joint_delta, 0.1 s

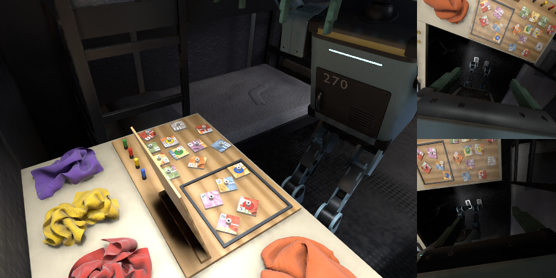R joints 13 139 34 92 141 -103 27, 375 -344 472, 0 0 -100, 0 -100 0, 110. L joints 149 0 -82 58 121 -115 68, 432 -19 478, -1 0 -100, 0 -100 0, 110. Torso joints 455. Base. Camera 1017 353 637, -50 -62 -61, -78 62 1

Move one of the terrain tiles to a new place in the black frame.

R498501500497500500499500 L500498499495499499497500 B502500499
